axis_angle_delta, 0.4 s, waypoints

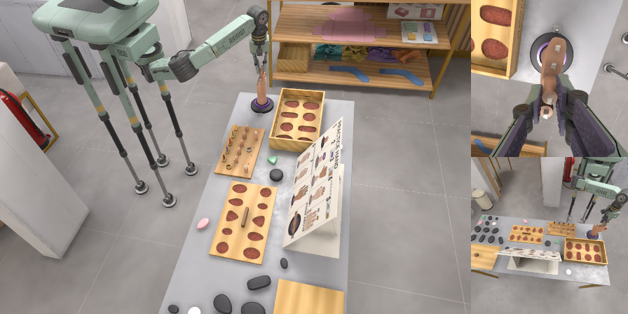R 716 161 217, 1 1 -100, -92 -40 -1, 16. Base. Camera 1274 -1027 1125, -36 55 -75, 89 44 -10

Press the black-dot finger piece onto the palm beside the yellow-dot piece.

position: 0.0 0.0 0.0; rotation: -0.72 0.69 -0.08 0.5; gripper: 3.1
base: 0.1 0.0 0.0
